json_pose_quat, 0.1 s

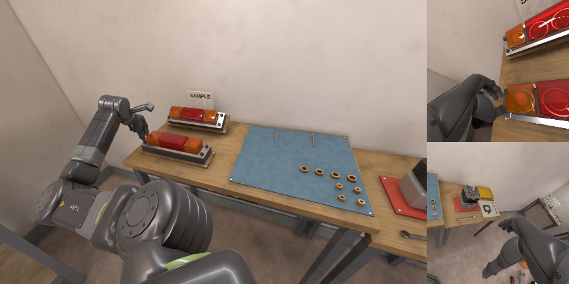R 431 -61 337, 0 0 -100, 100 0 0, 96, tips 15 -12 123, 21 106 124, 4 106 125, -13 107 122, -28 104 102. L -25 783 68, 1 1 -100, -22 -98 -1, 17, tips 14 -32 124, 24 -64 125, 6 -64 125, -10 -40 66, -22 -39 59. Base. Head 69 36. Camera 62 80 485, 25 76 -60, 93 -36 -7
{"right": {"position": [0.431, -0.061, 0.337], "rotation": [0.000, -0.708, -0.707, 0.000], "gripper": 0.096, "thumb": [0.015, -0.012, 0.123], "index": [0.021, 0.106, 0.124], "middle": [0.004, 0.106, 0.125], "ring": [-0.013, 0.107, 0.122], "little": [-0.028, 0.104, 0.102]}, "left": {"position": [-0.025, 0.783, 0.068], "rotation": [0.003, -0.994, 0.110, -0.003], "gripper": 0.017, "thumb": [0.014, -0.032, 0.124], "index": [0.024, -0.064, 0.125], "middle": [0.006, -0.064, 0.125], "ring": [-0.010, -0.040, 0.066], "little": [-0.022, -0.039, 0.059]}, "base": [0.000, 0.000, 0.000], "head": [1.201, 0.621]}

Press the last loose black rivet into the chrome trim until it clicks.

{"right": {"position": [0.431, -0.060, 0.337], "rotation": [0.000, -0.707, -0.707, 0.001]}, "left": {"position": [-0.026, 0.782, 0.052], "rotation": [0.002, -0.994, 0.108, -0.001], "gripper": 0.019, "thumb": [0.015, -0.030, 0.125], "ring": [-0.010, -0.041, 0.065], "little": [-0.021, -0.040, 0.059]}}
